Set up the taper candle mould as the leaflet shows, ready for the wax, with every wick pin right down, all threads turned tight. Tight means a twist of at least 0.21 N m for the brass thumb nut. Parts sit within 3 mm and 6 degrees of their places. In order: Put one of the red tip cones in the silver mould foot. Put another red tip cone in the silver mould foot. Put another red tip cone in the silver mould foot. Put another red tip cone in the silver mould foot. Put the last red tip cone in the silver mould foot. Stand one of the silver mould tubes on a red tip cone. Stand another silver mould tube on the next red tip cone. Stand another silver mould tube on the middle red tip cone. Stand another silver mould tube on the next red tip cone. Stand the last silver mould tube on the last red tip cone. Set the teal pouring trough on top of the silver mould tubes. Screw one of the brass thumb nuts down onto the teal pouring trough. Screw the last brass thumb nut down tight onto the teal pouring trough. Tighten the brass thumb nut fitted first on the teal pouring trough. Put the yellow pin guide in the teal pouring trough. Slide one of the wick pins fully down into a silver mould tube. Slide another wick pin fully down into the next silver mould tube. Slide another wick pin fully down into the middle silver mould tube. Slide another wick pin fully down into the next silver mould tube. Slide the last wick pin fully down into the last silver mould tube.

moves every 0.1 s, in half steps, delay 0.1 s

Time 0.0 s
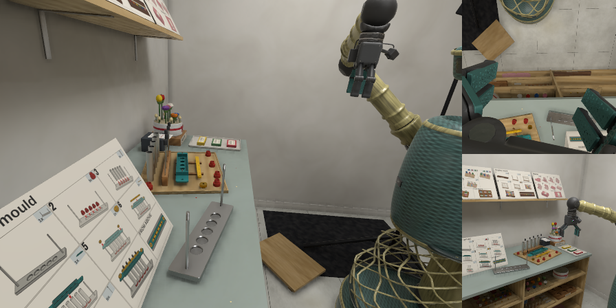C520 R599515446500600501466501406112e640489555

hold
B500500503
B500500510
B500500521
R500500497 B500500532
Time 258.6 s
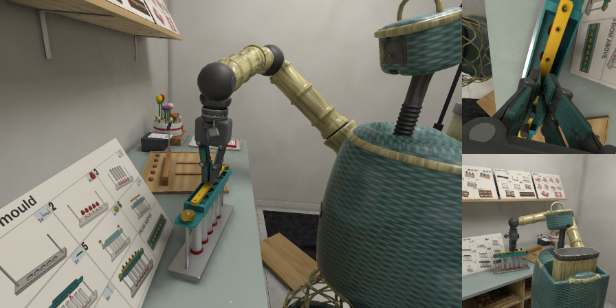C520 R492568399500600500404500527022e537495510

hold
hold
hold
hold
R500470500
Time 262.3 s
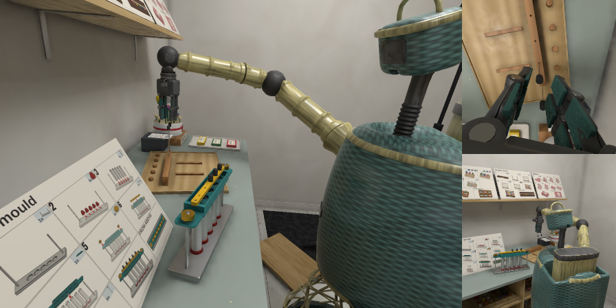C520 R438557516500600500405500530032e552518551

hold
R501500499
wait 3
R500518500
R499538501499500499500e499524513
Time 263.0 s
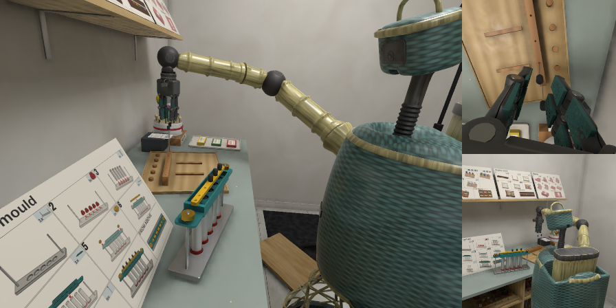C520 R438558516500600500405500530032e552518552

R497544503
R499538501
R503526497
R503520497
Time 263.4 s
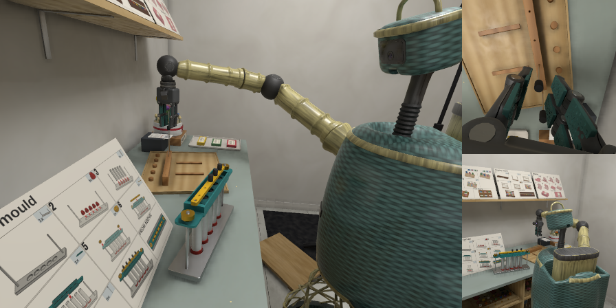C520 R438566517501600499405501530032e552522554

R500512500
hold
hold
R501500499499500501468
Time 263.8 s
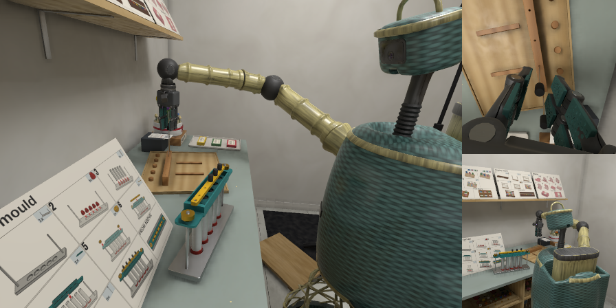C520 R438568517501600499405501530032e552523554

R500500500
R500500500500500500500
hold
hold
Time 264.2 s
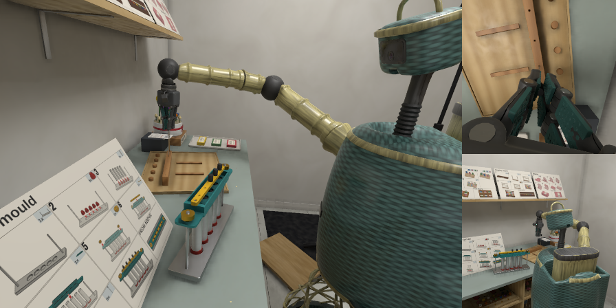C520 R438568517500600499405501530008e552523555

hold
R500488500
R500468500
R500454500
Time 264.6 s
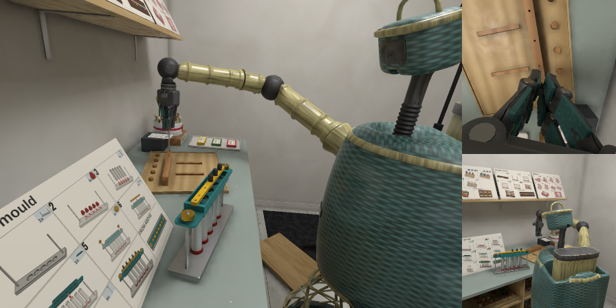C520 R438565517500600499405501530008e552522554

R500452500
R500460500
R499468499
R500480497
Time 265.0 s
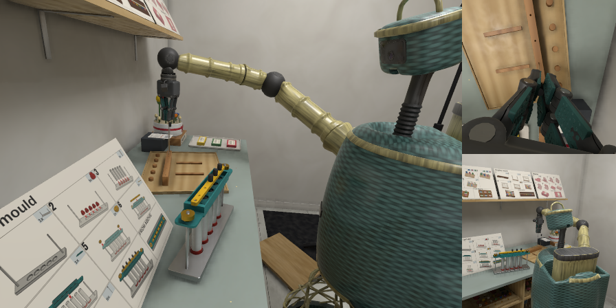C520 R438556517500600499405500530008e552519552

hold
hold
R500500500
hold
R506486491
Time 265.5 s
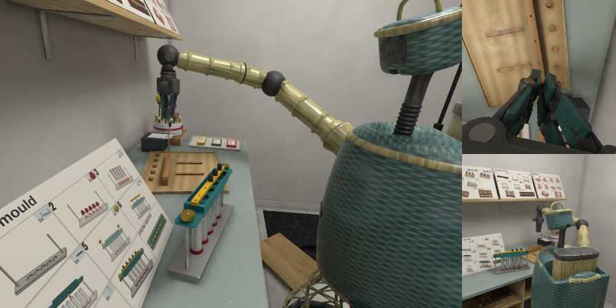C520 R438555517500600499405501530008e552518552

R514464477
R526450453
R540450430
R548460416501500501500
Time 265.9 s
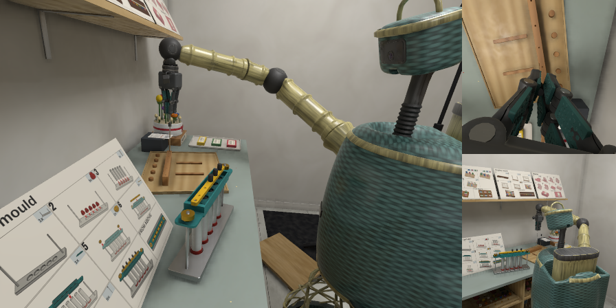C520 R444547508500600499405500530008e554513550

R553466412
R553468409
R550468406
R545466405
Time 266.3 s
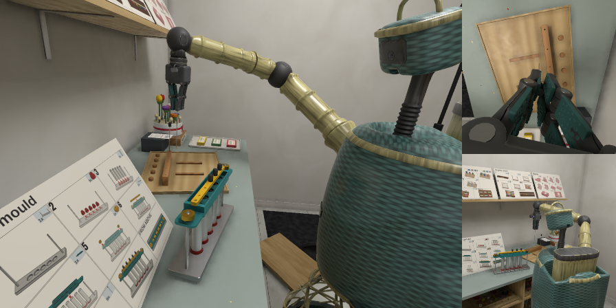C520 R455540488499600500405499530008e558506548

R541460406501500499500
R538458406
R540458405
R541460406
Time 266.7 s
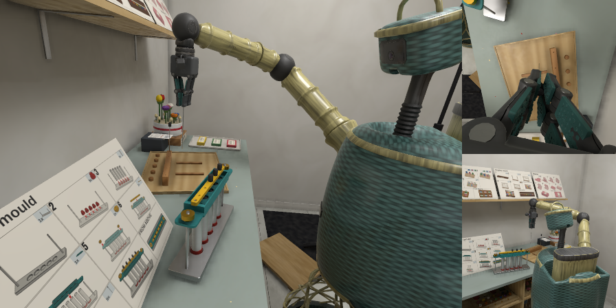C520 R464531468499600501405499530008e558498541

R538460406e490472462
R536462403499498499500
R534464402
R534464402
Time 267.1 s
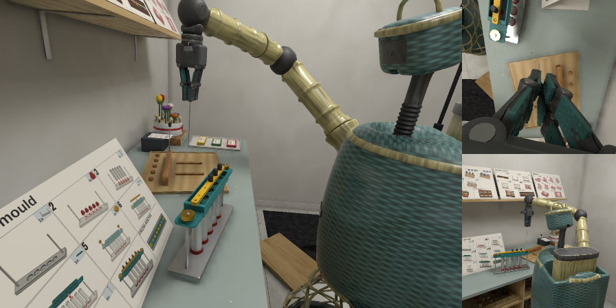C520 R472523448500600501405499530008e555491531

R531464402
R530468401
R531476399
R531486396499498499500
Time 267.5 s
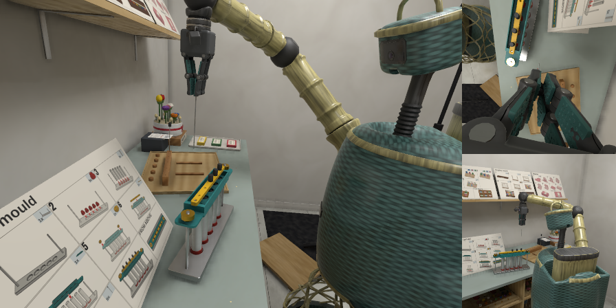C520 R479517426500600501405499530008e553484518

R531498396
R528508396
R527514398500498500500
R527518406
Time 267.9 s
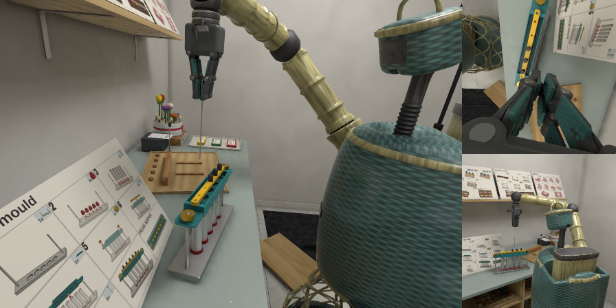C520 R485518404500600501404500528008e549479504

R523522419499498499500
R516524440497498500500
R511524463
R507518482
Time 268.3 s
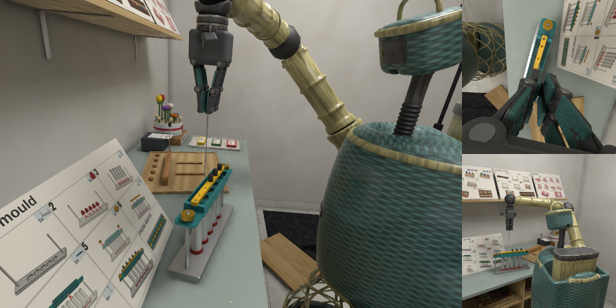C520 R489523390500600501404500527008e546478496

hold
R499502499
hold
hold
